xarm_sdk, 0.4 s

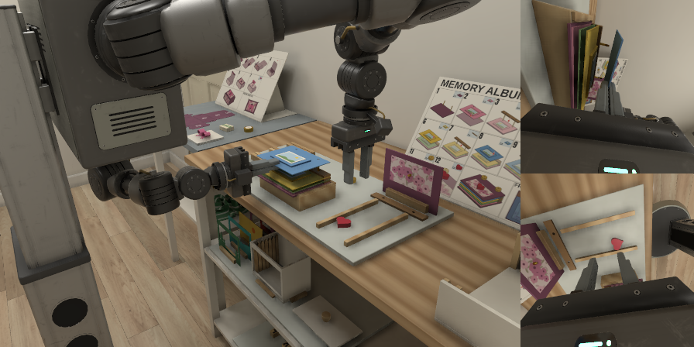R 479 -237 133, 0 0 -100, -100 0 0, 36. L 403 -30 111, 99 -15 0, 0 0 100, 1. Base. Camera -115 -812 512, 47 78 -41, 84 -54 -5
right.set_servo_cartesian([478.6, -237.2, 132.9, -180.0, 0.0, -90.3])
right.set_gripper_position(280)
left.set_servo_cartesian([402.8, -30.2, 110.9, 90.2, 0.2, 81.2])
left.set_gripper_position(7)
base.move(0.0, 0.0, 0.0)

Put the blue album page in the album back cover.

right.set_servo_cartesian([478.6, -237.1, 132.9, -180.0, 0.0, -90.3])
left.set_servo_cartesian([402.2, -32.0, 103.3, 90.2, 0.1, 81.1])
left.set_gripper_position(0)
base.move(0.0, 0.1, 0.0)
